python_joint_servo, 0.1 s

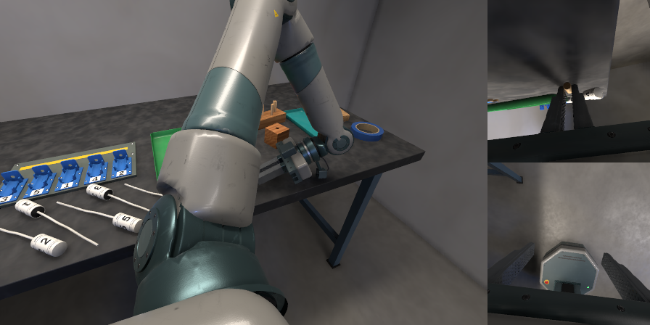R joints 106 6 -79 93 -73 101 -90, 516 79 987, 0 0 -100, 0 -100 0, 128. L joints -35 134 -6 120 127 -93 12, 224 515 868, -87 16 -47, -18 -98 0, 12. Torso joints 532. Camera 81 85 1272, 24 76 -60, 95 -31 0
right.servo_j([1.852, 0.101, -1.381, 1.615, -1.277, 1.769, -1.572])
right.gripper.move(0.128)
left.servo_j([-0.617, 2.334, -0.111, 2.100, 2.225, -1.621, 0.216])
left.gripper.move(0.012)
torso.move(0.532)

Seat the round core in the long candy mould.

left.servo_j([-0.610, 2.333, -0.114, 2.100, 2.224, -1.622, 0.213])
left.gripper.move(0.000)
